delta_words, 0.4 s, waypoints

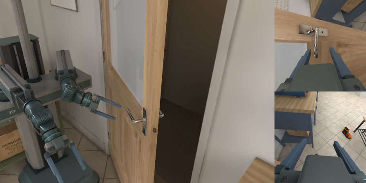R -224 657 553, 56 58 -60, -73 1 -68, 80. L -93 627 897, 89 45 3, -42 86 -30, 56. Camera 1665, 1 49 87, 100 -2 0

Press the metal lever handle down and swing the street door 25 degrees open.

done
